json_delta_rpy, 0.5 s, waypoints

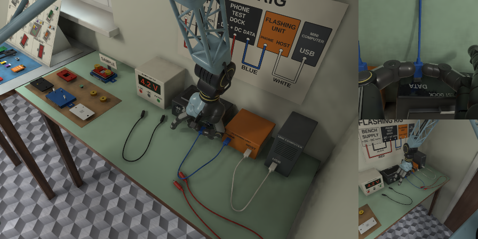R 742 -88 32, 6 11 -99, -25 96 9, 9, tips 0 -17 158, 30 95 177, 0 15 159, -30 95 176. Camera 248 -457 676, 52 50 -69, 71 -70 3

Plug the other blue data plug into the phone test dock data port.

{"arm": {"position": {"x": 5.2, "y": 1.7, "z": 1.0}, "rotation": {"roll": 0.0, "pitch": 0.0, "yaw": 0.8}, "grip": 0.00, "thumb": {"thumb_x": 0.0, "thumb_y": 14.2, "thumb_z": -9.3}, "index": {"index_x": 0.0, "index_y": -0.1, "index_z": 0.1}, "middle": {"middle_x": 0.0, "middle_y": -21.4, "middle_z": -12.7}, "ring": {"ring_x": 0.0, "ring_y": -0.1, "ring_z": 0.1}}}
